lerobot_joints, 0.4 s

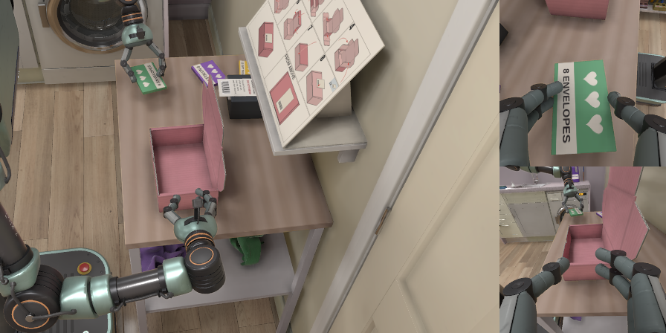R joints 9 24 93 97 -93 11, 458 -152 961, -1 95 -31, 100 1 0, 33, tips 0 -26 146, 12 24 147, -12 24 147. L joints -14 63 93 103 -69 -2, 407 389 869, 16 -62 -76, -98 -16 -8, 63, tips 0 41 146, 12 -33 146, -12 -45 147. Torso joints 734. Base. Camera 345 -886 1967, 21 61 -76, 97 -20 10
{"right_j1.pos": 8.6, "right_j2.pos": 24.4, "right_j3.pos": 92.9, "right_j4.pos": 96.8, "right_j5.pos": -92.6, "right_j6.pos": 11.0, "right_grip.pos": 26, "right_thumb_x.pos": 0.0, "right_thumb_y.pos": -25.7, "right_thumb_z.pos": 145.8, "right_index_x.pos": 11.5, "right_index_y.pos": 24.1, "right_index_z.pos": 147.0, "right_middle_x.pos": -11.5, "right_middle_y.pos": 23.9, "right_middle_z.pos": 147.1, "left_j1.pos": -14.3, "left_j2.pos": 62.5, "left_j3.pos": 93.1, "left_j4.pos": 103.1, "left_j5.pos": -68.9, "left_j6.pos": -2.3, "left_grip.pos": 50, "left_thumb_x.pos": 0.0, "left_thumb_y.pos": 41.1, "left_thumb_z.pos": 145.7, "left_index_x.pos": 11.5, "left_index_y.pos": -33.1, "left_index_z.pos": 146.1, "left_middle_x.pos": -11.5, "left_middle_y.pos": -44.9, "left_middle_z.pos": 146.8, "t1.pos": 733.8, "forward.pos": 0.0, "left.pos": 0.0, "turn_left.pos": 0.0}

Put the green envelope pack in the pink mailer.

{"right_j1.pos": 8.6, "right_j2.pos": 24.4, "right_j3.pos": 92.9, "right_j4.pos": 96.9, "right_j5.pos": -92.6, "right_j6.pos": 11.0, "right_grip.pos": 25, "right_thumb_x.pos": 0.0, "right_thumb_y.pos": -25.4, "right_thumb_z.pos": 145.8, "right_index_x.pos": 11.5, "right_index_y.pos": 24.2, "right_index_z.pos": 147.0, "right_middle_x.pos": -11.5, "right_middle_y.pos": 24.0, "right_middle_z.pos": 147.1, "left_j1.pos": 1.1, "left_j2.pos": 42.7, "left_j3.pos": 102.2, "left_j4.pos": 81.6, "left_j5.pos": -87.5, "left_j6.pos": 10.9, "left_grip.pos": 38, "left_thumb_x.pos": 0.0, "left_thumb_y.pos": 35.1, "left_thumb_z.pos": 144.7, "left_index_x.pos": 11.5, "left_index_y.pos": -33.6, "left_index_z.pos": 146.2, "left_middle_x.pos": -11.5, "left_middle_y.pos": -34.9, "left_middle_z.pos": 145.8, "t1.pos": 733.9, "forward.pos": 0.1, "left.pos": 0.0, "turn_left.pos": 0.0}
